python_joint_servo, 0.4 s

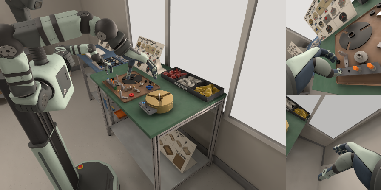R joints 168 24 26 92 44 -36 -29, 525 -248 458, 0 0 -100, 100 0 0, 81, tips 13 -10 103, 18 89 104, 3 89 105, -11 90 102. L joints 99 118 79 125 72 38 -30, 271 553 111, 2 -1 -100, -51 -86 0, 28, tips 13 -19 104, 20 -60 105, 6 -60 105, -9 -34 55. Torso joints 797. Base. Camera 515 -851 762, 1 84 -54, 100 -6 -7
right.servo_j([2.932, 0.415, 0.447, 1.598, 0.770, -0.624, -0.505])
right.gripper.move(0.081)
right.move_thumb(0.013, -0.010, 0.103)
right.move_index(0.018, 0.089, 0.104)
right.move_middle(0.003, 0.089, 0.105)
right.move_ring(-0.011, 0.090, 0.102)
left.servo_j([1.728, 2.054, 1.386, 2.183, 1.250, 0.664, -0.516])
left.gripper.move(0.028)
left.move_thumb(0.013, -0.019, 0.104)
left.move_index(0.020, -0.060, 0.105)
left.move_middle(0.006, -0.060, 0.105)
left.move_ring(-0.009, -0.034, 0.055)
torso.move(0.797)
base.move(0.000, 0.000, 0.000)

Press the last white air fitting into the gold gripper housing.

right.servo_j([2.931, 0.416, 0.447, 1.599, 0.770, -0.623, -0.505])
left.servo_j([1.656, 2.052, 1.293, 2.058, 1.107, 0.720, -0.479])
left.gripper.move(0.029)
left.move_thumb(0.013, -0.018, 0.104)
